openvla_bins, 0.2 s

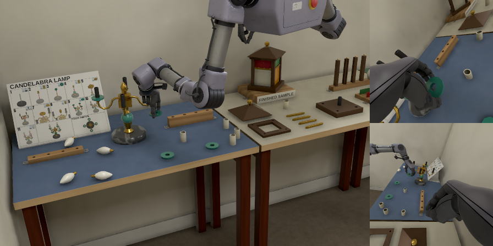R 291 -388 1995, 0 100 8, -100 -1 1, 0, tips 15 41 124, 21 52 125, 5 49 125, -12 41 60, -27 39 55. L -128 -47 1813, 4 92 40, -10 40 -91, 51, tips 15 -14 124, 24 -81 125, 5 -79 125, -12 -42 56, -28 -39 51. Base. Camera 831, -5 -92 -40

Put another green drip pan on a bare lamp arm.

128 128 128 128 128 128 0 128 128 128 128 128 128 128 128 128 128 128 128 128 128 128 110 98 111 128 121 126 95 128 128 128 128 128 128 128 128 128 128 128 128 128 128 128 128 128 128
